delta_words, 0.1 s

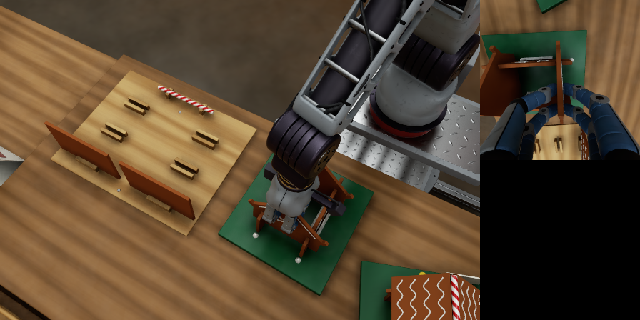R 78 760 317, 0 100 0, -55 0 -84, 1, tips 19 -8 146, 18 9 146, -18 9 145, -18 -7 146. Base. Camera 878, -1 87 49, 100 1 0

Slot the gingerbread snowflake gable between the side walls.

R down 12 close 1t500520489i500468481m500471483r500530482 B500500500
